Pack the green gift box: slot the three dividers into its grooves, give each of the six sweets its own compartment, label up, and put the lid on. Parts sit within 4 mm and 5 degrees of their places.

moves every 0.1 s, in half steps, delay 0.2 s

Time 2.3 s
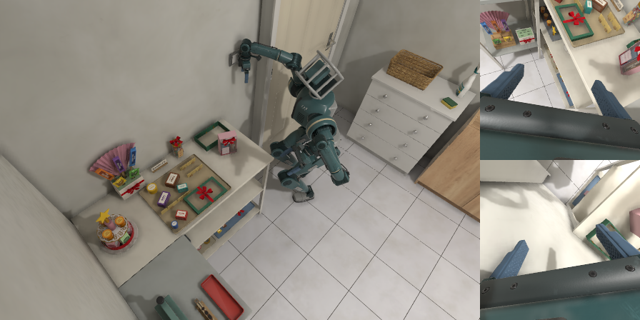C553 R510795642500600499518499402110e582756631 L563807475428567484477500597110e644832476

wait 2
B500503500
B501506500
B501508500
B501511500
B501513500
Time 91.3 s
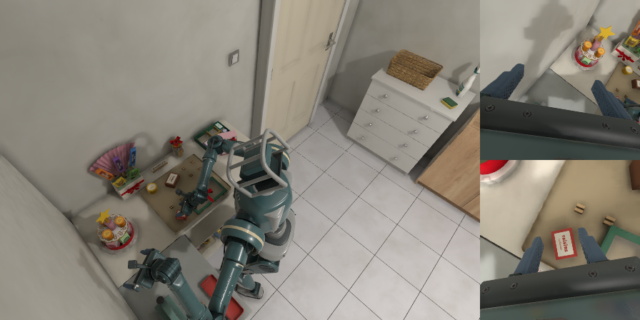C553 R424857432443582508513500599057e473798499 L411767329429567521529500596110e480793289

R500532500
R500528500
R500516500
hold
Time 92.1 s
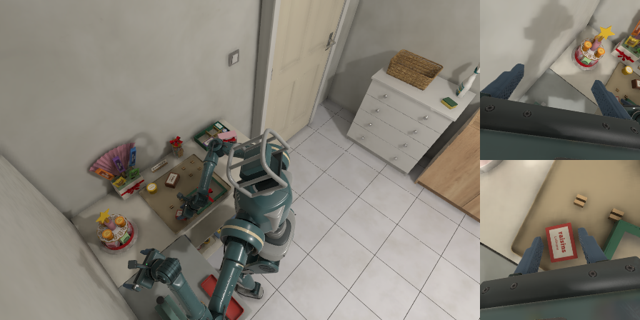C553 R424864432442581508513499599049e474802498 L411767329429567521529500596110e480793289

hold
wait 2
R500486500
R501470502
R502458509
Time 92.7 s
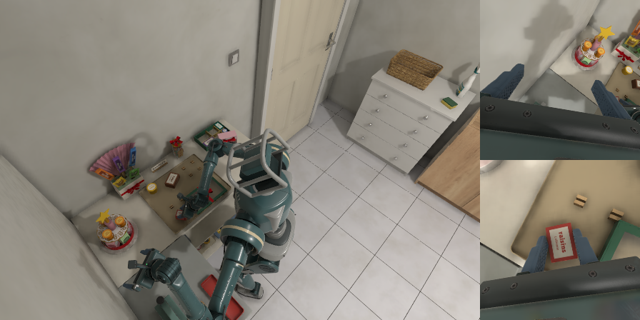C553 R424864432442581508513499599042e474801498 L411767329429567521529500596110e480793289

R505456519
R508462548e517470548
R516474575e533468574
R519480596499498498500
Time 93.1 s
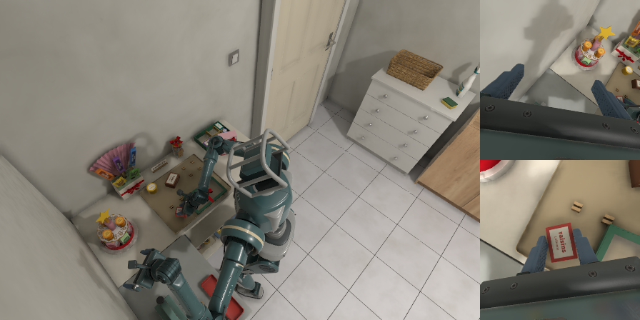C553 R425854437442581508513499599042e475796504 L411768329429567521529500596110e480793289

R519482604499496498500
R518482607500490500500
R517482605500482500500
R516482604500476497500e599468585
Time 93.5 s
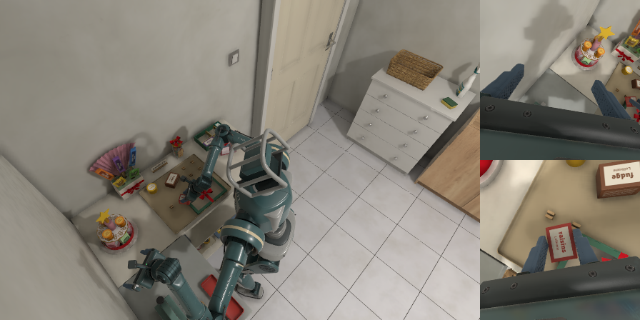C553 R429850458442581505509500600042e488791524 L411768329429567521529500596110e480793289

R514482605500476497500e600462571
R514482605500478497500
R514484605502478496500
R513482606502476496500
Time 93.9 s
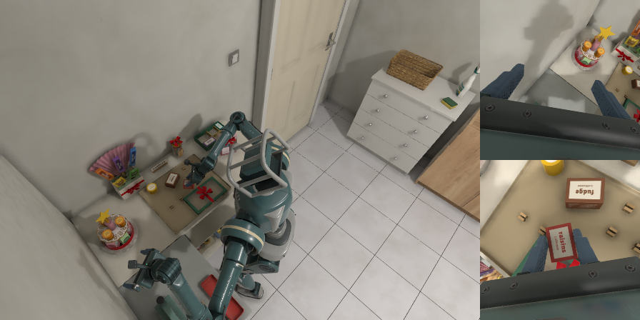C553 R432847478443582496494500600042e510785540 L411767329429567521529500596110e480793289

R513482606500476497500
R513484606500476497500
R513484606502476499500
R513484606503476500500
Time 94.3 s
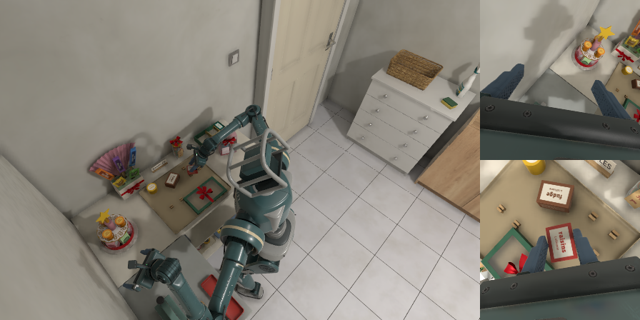C553 R435843503447584486475501597042e529782546 L411767329429567521529500596110e480793289

R514484605503476500500
R516486604501476502500
R517488605500476503500
R521490604500476503500e516500500
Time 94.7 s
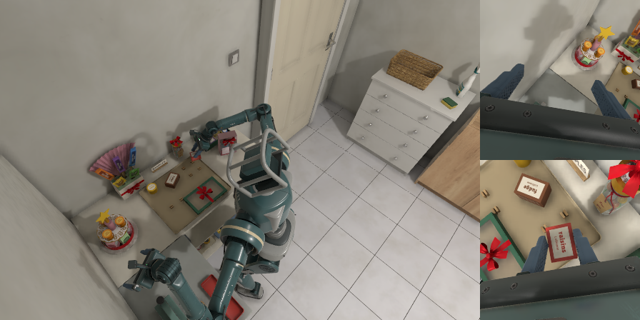C553 R438840523450584478461500592042e539783548 L411767329429567521529500596110e480793289

R524492605500476503500
R527496602498476504500
R533502600498476504500
R543508596500476503500
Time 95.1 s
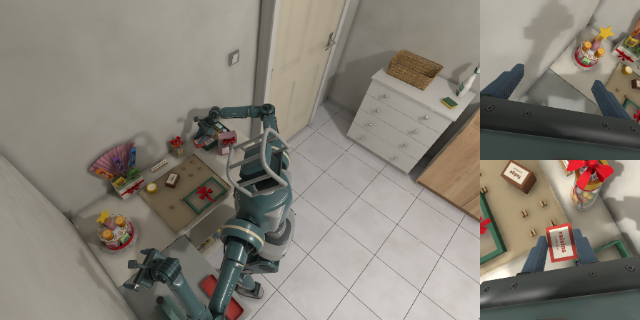C553 R443838545452582469446501584042e541783548 L411767329429567521529500596110e481792289

R552516592500476500500
R562526584500482500500
R570536572500490500500
R570540554
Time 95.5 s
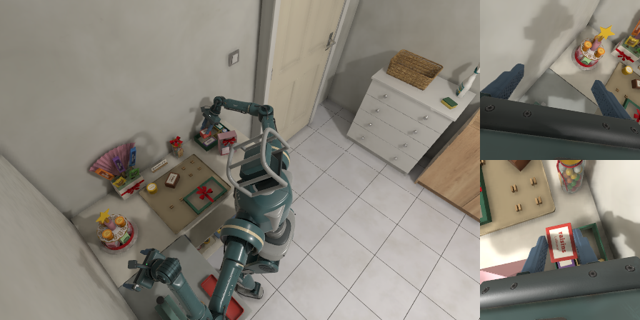C553 R454841567458581459431501573042e538786547 L411768329429567521529500596110e481792289

R563540536503498500500
R548534520
R530526511500500500500
R514514504
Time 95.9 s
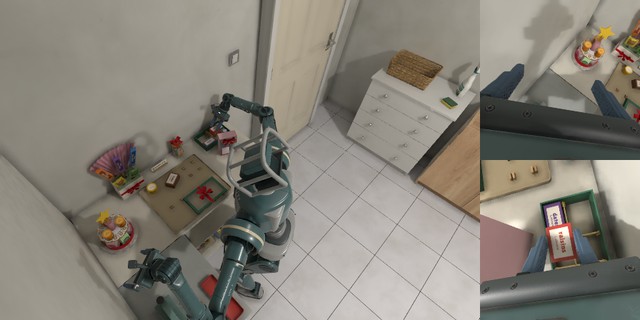C553 R466848576458581458430500571042e543788548 L411767329429567521529500596110e481792289

hold
hold
R500500500
R500502500
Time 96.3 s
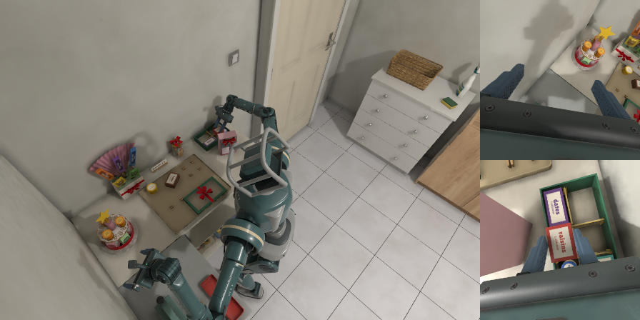C553 R469851576458581458430501571042e543789547 L411767329429567521529500596110e481792289

R500510500
R499520498500498500500
R499528498
R498532501499500498500
R498528501496500495500
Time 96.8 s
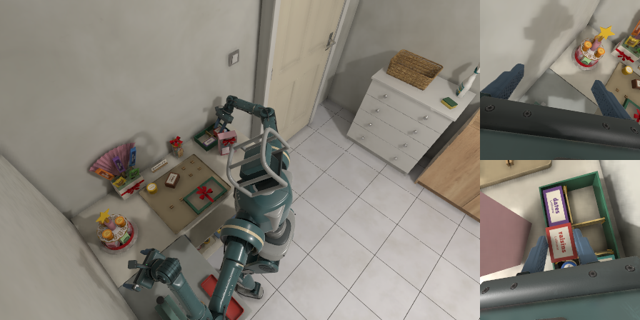C553 R469854576458581458429500571042e542790547 L411767329429567521529500596110e481792289

R498524501494500492500
R500522503490500490500
R500520503488500489500
R498516501490500488500
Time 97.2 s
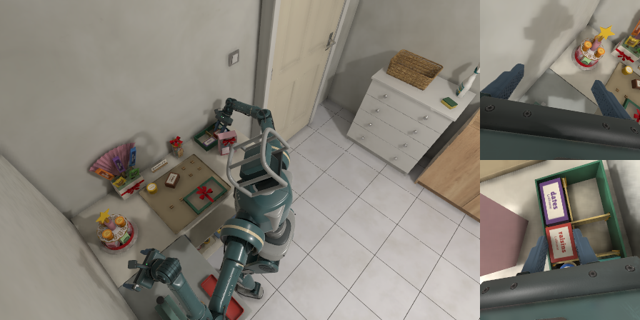C553 R469859577461581455429506571042e535794546 L411767329429567521529500596110e481792289

R497512500492500491500
R499508498495500494500
hold
R501500502500500500500
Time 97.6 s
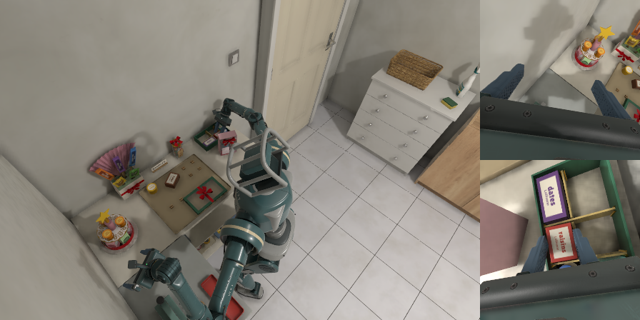C553 R468863577468580449430516570042e524798544 L411768329429567521529500596110e481792289

hold
hold
hold
hold
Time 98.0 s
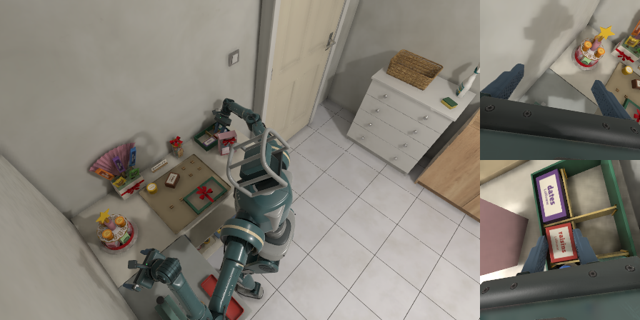C553 R469863577468580449430516570042e524798544 L411767329429567521529500596110e481792289

hold
hold
hold
R500500500500500500504
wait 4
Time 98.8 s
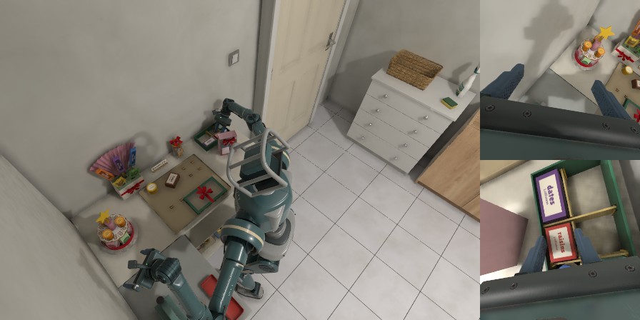C553 R469863577468580449430516570046e524798544 L411767329429567521529500596110e481792289

hold
R499484498
R498466501
R497446505501506502500
R490430510503514500540e543454514
R482410512504524499540
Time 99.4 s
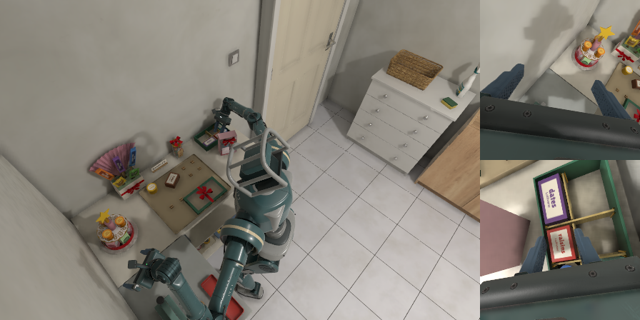C553 R468858577467580449431516570046e528794545 L411767329429567521529500596110e481792289

R472396507504530499540
R463396489507532499540
R456406472507532499535
R447430445506534498500
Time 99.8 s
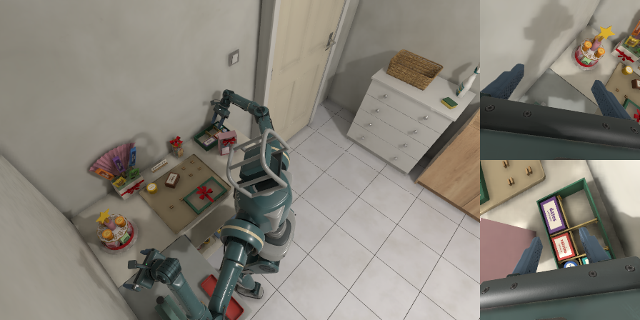C553 R462836578458582461447513584074e539784548 L411767329429567521528500596110e480793289

R440454425506534498500
R442482411506534498500
R444500407504534499500
R445514402504532499500e494490499
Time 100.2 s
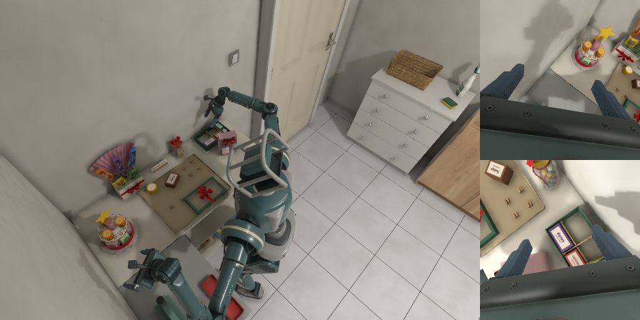C553 R452826566453584475466509594100e546780548 L411767329429567521529500596110e480793289

R445522402504532499500
R447528404503532500500
R449534407502534499500
R449536410503534497500
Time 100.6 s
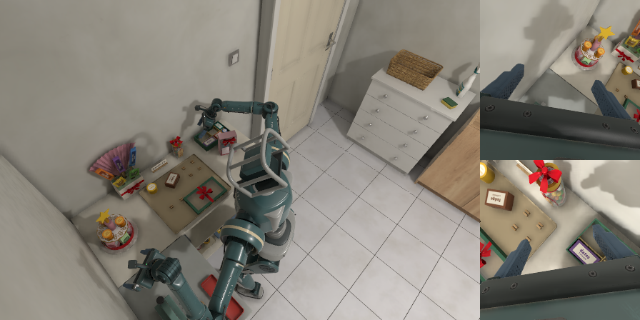C553 R440829546449586491490505599100e542779548 L411767329429567521529500596110e480793289

R448536408503534497500e417484488
R446538410503532497500
R447538411503528497500
R446540412502518499500
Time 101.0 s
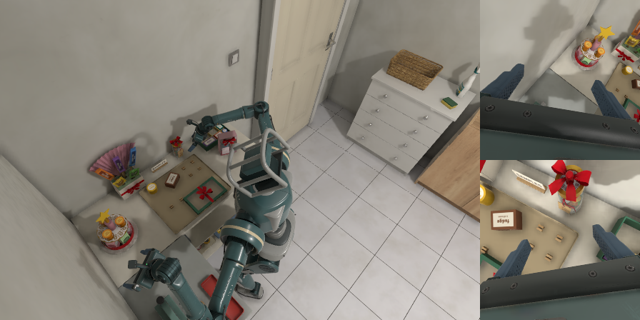C553 R428838524451587507517502599100e524776545 L411768329429568521529500596110e480793289

R443538412500508500500
R439538410e405508451
R439536413
R442532421
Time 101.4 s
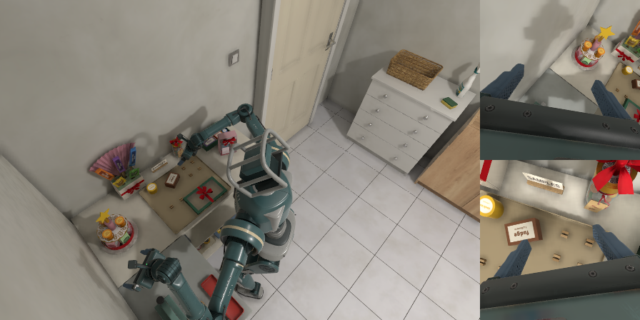C553 R416846505452587512525500597100e504778536 L411767329429567521528500596110e480793289

R448528434
R462524454
R473518470
R487510487
